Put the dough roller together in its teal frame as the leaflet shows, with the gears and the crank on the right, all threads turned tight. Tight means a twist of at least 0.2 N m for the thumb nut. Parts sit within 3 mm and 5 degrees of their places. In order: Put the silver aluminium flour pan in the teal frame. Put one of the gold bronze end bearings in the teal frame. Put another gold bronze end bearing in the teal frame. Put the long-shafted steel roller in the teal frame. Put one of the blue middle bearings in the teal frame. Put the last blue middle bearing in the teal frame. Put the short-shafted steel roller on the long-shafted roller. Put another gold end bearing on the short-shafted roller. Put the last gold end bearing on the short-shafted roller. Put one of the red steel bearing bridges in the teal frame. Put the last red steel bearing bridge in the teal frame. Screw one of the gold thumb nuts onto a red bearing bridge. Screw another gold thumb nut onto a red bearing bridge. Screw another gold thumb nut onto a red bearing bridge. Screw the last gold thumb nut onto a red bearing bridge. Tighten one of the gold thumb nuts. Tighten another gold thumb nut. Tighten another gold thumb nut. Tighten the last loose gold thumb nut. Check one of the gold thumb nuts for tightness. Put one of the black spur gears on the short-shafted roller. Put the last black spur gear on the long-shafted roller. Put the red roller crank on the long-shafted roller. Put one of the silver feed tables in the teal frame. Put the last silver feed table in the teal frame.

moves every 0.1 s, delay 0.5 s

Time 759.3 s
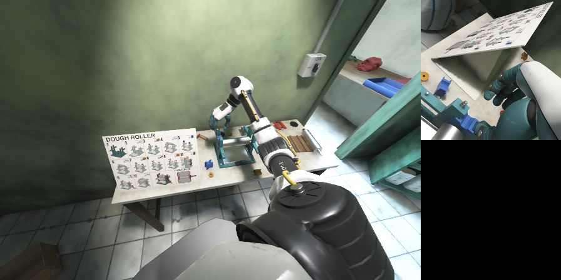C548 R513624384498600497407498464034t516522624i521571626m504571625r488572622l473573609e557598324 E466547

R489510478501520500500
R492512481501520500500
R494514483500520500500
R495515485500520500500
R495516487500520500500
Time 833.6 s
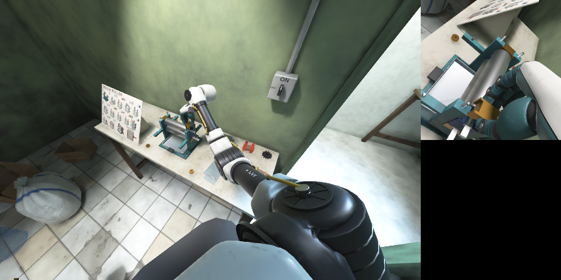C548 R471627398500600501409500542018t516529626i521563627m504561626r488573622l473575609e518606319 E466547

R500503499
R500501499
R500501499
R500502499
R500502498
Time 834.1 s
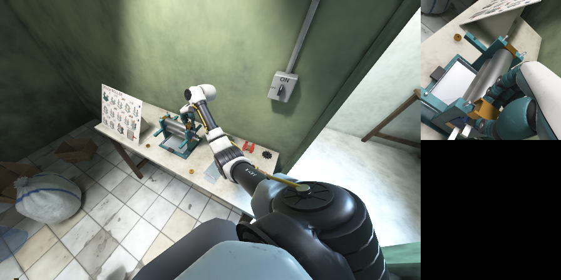C548 R471628398501600498409502541018t516529626i521563627m504561626r488573622l473575609e518606320 E466547

R499502498
R499503498
R500502498
hold
hold
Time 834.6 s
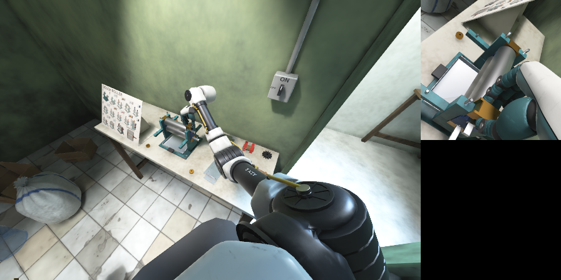C548 R471630398501600497409502541018t516529626i521563627m504561626r488573622l473575609e518605320 E466547

hold
hold
hold
hold
R501498498t498503499i500496499m500499500
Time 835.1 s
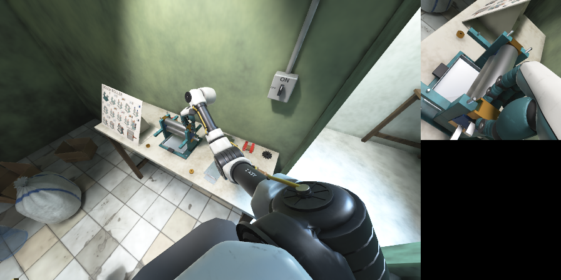C548 R471631398501600498409502541018t517529626i521563627m504561626r488573622l473575609e518606320 E466547

Rt500499500i500499500m500499500
Rt500498500i500502500m500502500r500502500l500502500
R500499498t500497500i500504500m500504500r500505500l500505500
Rt500492499i500510499m500508499r500510500l500511500
Rt499494499i499510499m500510499r500506500l500506500
Rt499497499i499508498m501510499r500500499l499500500
Rt499501499i500500499r500494500l500494500
R499495499i500497500r500491500l500492500
R500491498r500493500l500493500
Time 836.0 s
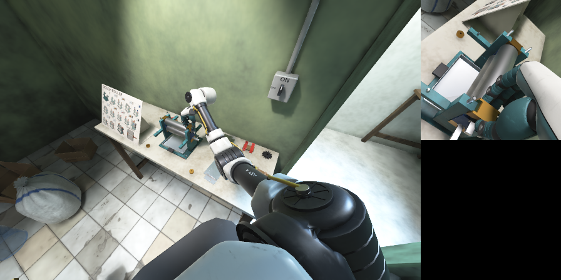C548 R471631398501600498409502541023t516526626i522565627m504563626r488575622l473577609e519606320 E466547

R500482498m500497500l500495500
R500471498
R500471499m500496500
R500483499
hold
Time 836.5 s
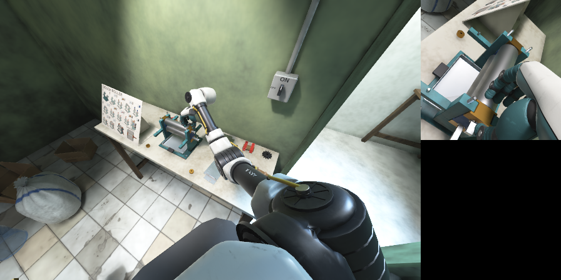C548 R471631398501600497409502541036t515522624i521573625m504575625r488576622l473578609e518606320 E466547

hold
hold
Rt500499500i500501500
Rt500492502i501510502m500506502r500494498l500499500
R499498498t499480502i502521502m500517503r500481487l503485496
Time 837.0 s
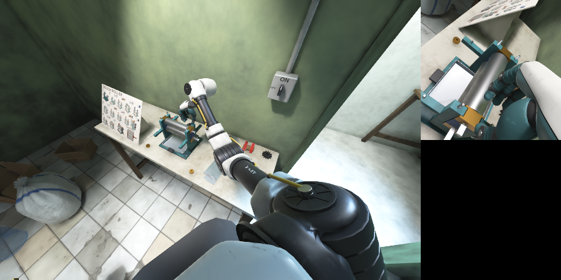C548 R471622398501600498409502541033t515523624i521571626m505571625r488572621l473574609e518603322 E466547

Rt500472500i502530499m501528501r502470467l506469480
Rt500473497m502527499r502475453l506468462
Ri501514497m502520498r502490462l503481458
Rr501498478l500497472
Rr500500493l500501487
Rr500499497
R510499494t500516501i500488500m500488499r500500498l501500498
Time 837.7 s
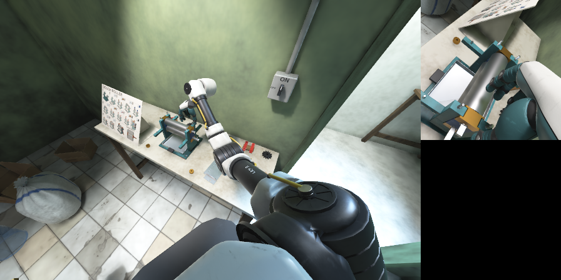C548 R471622398501600498409502541070t515505626i523592628m505587628r488552607l476557604e517603322 E466547

R528502486
R544508481502499501500t500514501i500489500m500489500l500500499
R550515480503499502500t500511500i500489500m500487500
R550520482503498502500t500513500i500487500m500488500
R549523484504497502500t500513500m500488500
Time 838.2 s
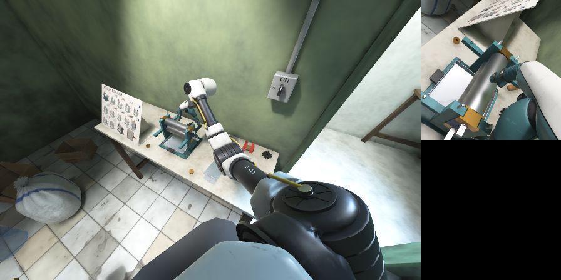C548 R471622398501600498409502541096t515488623i523604625m507606626r490540568l479539561e517603322 E466547

R548524486505497502500t500511500i500489500m500488500
R548524487506496502500t500509500i500488500m500488500
R549524489507496502500t500504500i500494500m500492500
R550524490509496503500t501507498i500496499m500497499r500500499l500500499
R549524492509496503500t500502500i500498500m500496500r500501500l501500500
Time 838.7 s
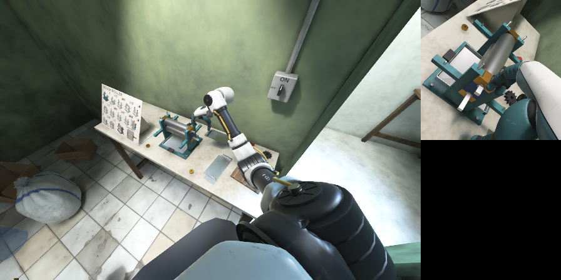C548 R491628390500600501408499540061t515509625i523584626m506586625r490540566l479539560e543612316 E466547

R549523494508497502500t501507498i500495499m500496499r500500499l500500499
R549524497507499500500t501517496i499490498m499490498r500500497l500500498
R549524499505501499500t500504500i500498500m500498500r499500500l500499500
R548524501502503497500t501511498i500495499m500495499r500501499l500500499
R548523504499505496500t499490503i501505502m500504502r500500502l500500502
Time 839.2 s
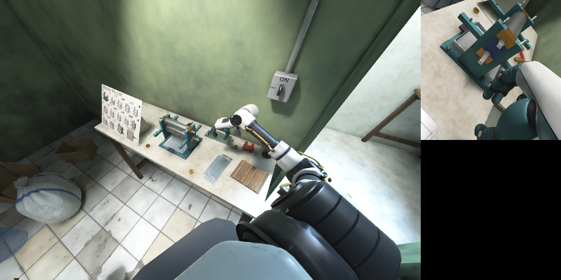C548 R516641385495599513406491533034t515522624i523571625m506572625r490540566l479539559e583602305 E466547

R548522507496507494500
R548522509494508492500
R536517507494506493500i500502500
R517508503496503496500
R503500500
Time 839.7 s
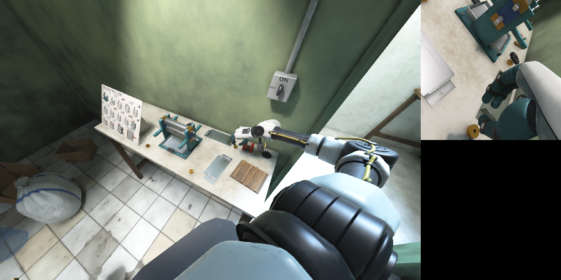C548 R542654385495597524406488531016t516533623i523564624m506566624r490540565l479539559e601577303 E466547

R499498499
hold
R499500499
R501510499500501500500
R503520498
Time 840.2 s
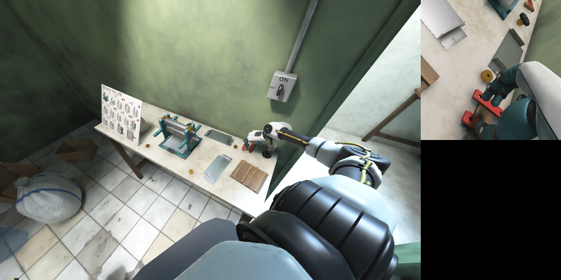C548 R562664388507599516409500541028t515525625i524568625m506569625r490540566l478539560e599583302 E466547

R502525498
R500523499
R498513499
hold
hold
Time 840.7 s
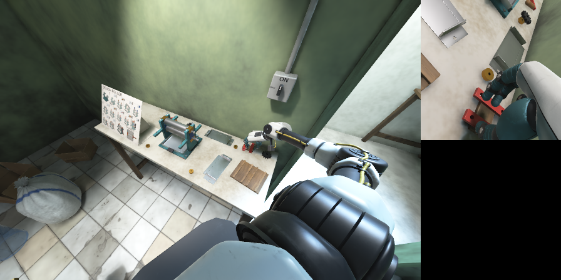C548 R563666388507599515409500541028t515525625i524569625m506569626r490540566l478539560e598586301 E466547

Rt500506500i500495500m501496500
hold
Rt500506500i500495500m500495500
R499499499t500505500i500495500m500495500
Rt500505500i500495500m500495500
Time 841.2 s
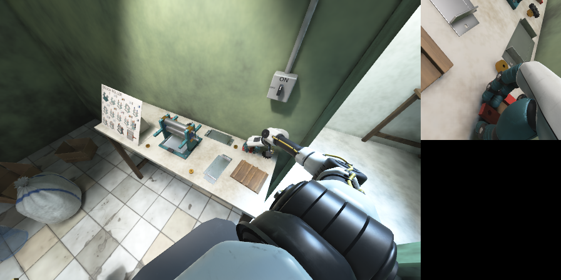C548 R563675388507599515409500541028t515525625i524569625m506568625r490540566l478539560e593596300 E466547

Rt500501500i500494500m500501500
Rt501508498i499497499m500497499l500500499
Rt502520493i498492497m499492496r500500498l501500497
Rt504531486i498487494m499486493r500500497
Rt504532485i498485494m499485493
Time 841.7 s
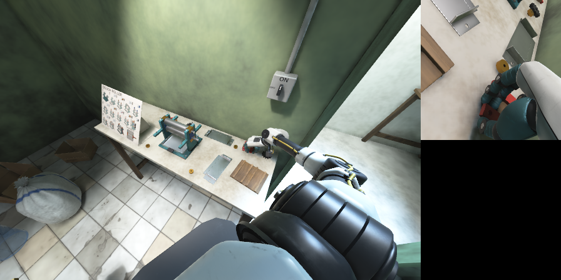C548 R563675388507599515409500542017t515531625i524563626m506563625r490540566l478539560e593596300 E466547

Ri497483493m499484493r500500497l501500497
Rr500500497
Rt504530486
Rr500500497l500500498
hold
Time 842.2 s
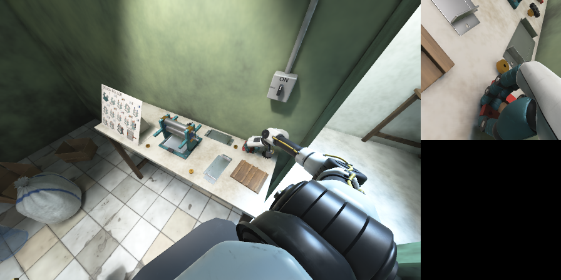C548 R563675388507599515409500542012t515534624i523561626m506562625r490540564l479539558e593596300 E466547

Rr500501497l500500498
hold
hold
R498498500t503530486r499501499l500501499
hold
hold
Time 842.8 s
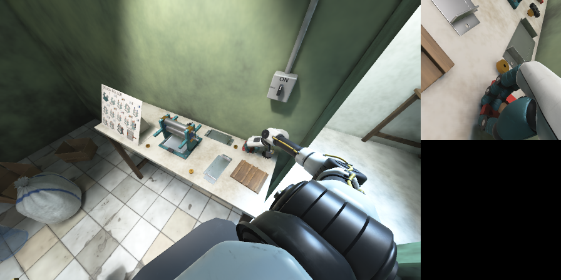C548 R563675388507599515409500541012t515535624i522562625m506561625r491540559l479539553e593596300 E466547

Rr500501499l500501499
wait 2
R500487500r500502499l500501500
R498477500
R491474498
R482477495
R471476495501499500500
R461475494
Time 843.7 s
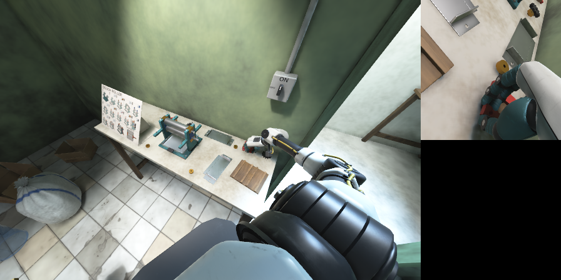C548 R563675388507599515409500542012t515535624i522562625m506561625r490542556l478541551e593596300 E466547

R453474494501498499500
R449474495501497499500
R447474496502496499500
R448475496503495498500
R447474497503494498500t502530486
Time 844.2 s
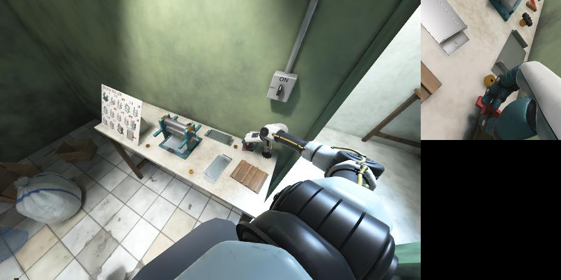C548 R557664387507598516409500541012t515535624i522561625m506561625r490543556l478542551e598587300 E466547

R447474499503494498500
R448474500503494498500
R448474500503494497500
R448474501502495498500
R448474501502497499500
